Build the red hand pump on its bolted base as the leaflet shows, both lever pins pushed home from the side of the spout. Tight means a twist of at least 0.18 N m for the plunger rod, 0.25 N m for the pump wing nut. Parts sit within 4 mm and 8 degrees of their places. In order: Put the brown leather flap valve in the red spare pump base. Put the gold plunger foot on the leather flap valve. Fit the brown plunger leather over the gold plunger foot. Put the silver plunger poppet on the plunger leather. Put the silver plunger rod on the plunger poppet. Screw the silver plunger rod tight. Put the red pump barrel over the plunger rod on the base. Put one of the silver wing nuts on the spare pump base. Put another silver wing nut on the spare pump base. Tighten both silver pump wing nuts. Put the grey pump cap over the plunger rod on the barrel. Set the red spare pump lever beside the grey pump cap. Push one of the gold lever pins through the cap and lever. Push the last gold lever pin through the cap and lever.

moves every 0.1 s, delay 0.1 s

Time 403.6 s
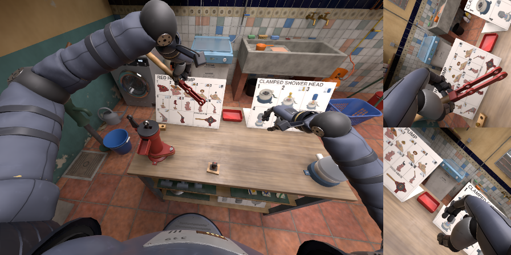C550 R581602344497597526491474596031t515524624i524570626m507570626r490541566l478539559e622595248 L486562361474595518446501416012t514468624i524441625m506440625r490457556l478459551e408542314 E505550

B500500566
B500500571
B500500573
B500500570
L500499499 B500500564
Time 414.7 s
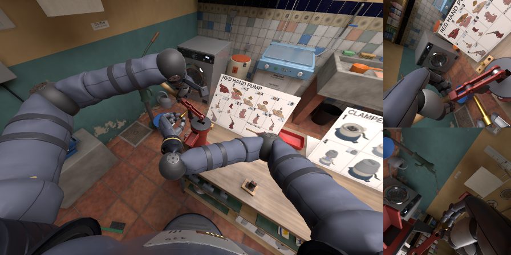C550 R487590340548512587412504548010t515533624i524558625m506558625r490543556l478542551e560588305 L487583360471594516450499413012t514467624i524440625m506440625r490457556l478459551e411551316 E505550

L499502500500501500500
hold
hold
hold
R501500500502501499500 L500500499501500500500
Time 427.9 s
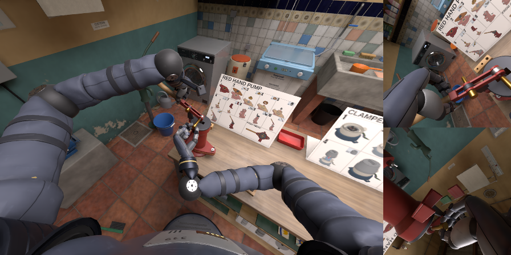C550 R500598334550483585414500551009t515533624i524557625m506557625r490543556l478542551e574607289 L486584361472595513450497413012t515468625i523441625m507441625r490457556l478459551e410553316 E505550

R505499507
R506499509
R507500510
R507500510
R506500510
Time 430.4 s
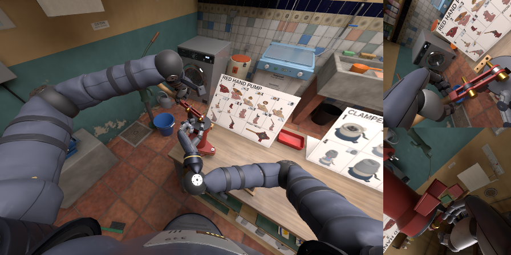C550 R503595335550483585414500550025t515527624i524567625m506567625r490540566l478539559e578605289 L486584361472595513450497413018t515471625i523438625m507438625r490457556l478459551e410553316 E505550

R523464486e515489503 L502494499t500508500i500490500r500501503l500501503
R522467487e513490502 L502487499m499492500r500502507l501502506
R516475490e509492502 L501479499r500501504l501500503
R509484494e505495502 L499472499l500500503
R504492497e501497501 L488467501r500500502l500500502
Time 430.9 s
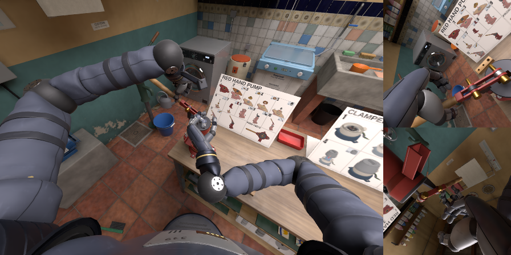C550 R513579329550483585414500550025t515527624i524567625m506567625r490540566l478539559e585600291 L486578361472595513450497413038t514480625i523427625m506426625r490460562l478460557e410549316 E505550

L476467504r500500502
L469469505r500500502
L470472505r500500502l501500501
L478479503r500500502
L487487502
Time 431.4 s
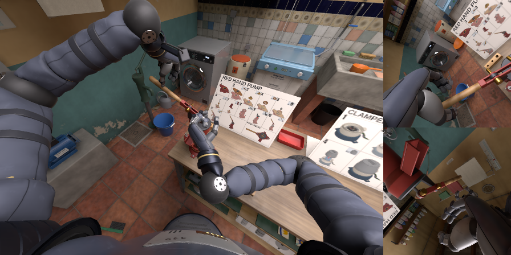C550 R514577328550483585414500551025t515527624i524567625m506567625r490540566l478539559e586600291 L474561363472595513450497413038t514480625i523427625m506426625r490460565l478460559e404542312 E505550

L495495501
L498498501l500501501
hold
hold
hold
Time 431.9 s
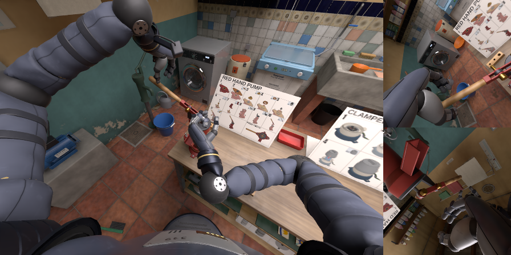C550 R514578328550483585414500551025t515527624i524567625m506567625r490540566l478539559e585600291 L471559363472595513450497413038t514480625i523427625m506426625r490460566l478461560e402541311 E505550

hold
hold
hold
hold
hold
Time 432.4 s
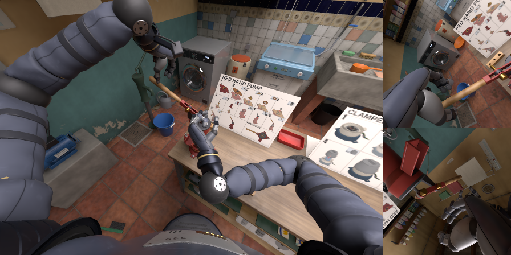C550 R514578328550483585414500551025t515527624i524567625m506567625r490540566l478539559e585600291 L471559363472595513450497413038t514480625i523427625m506426625r490460566l478461560e402541311 E505550

hold
hold
hold
hold
hold
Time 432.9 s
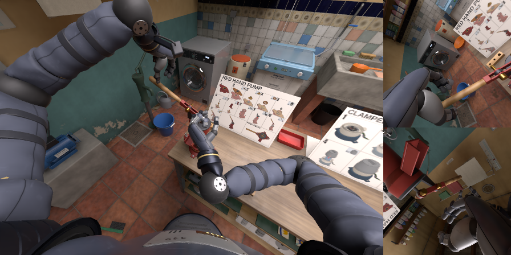C550 R514578328550483585414500551025t515527624i524567625m506567625r490540566l478539559e585600291 L471559363472595513450497413038t514480625i523427625m506426625r490460566l478461560e402541311 E505550

done
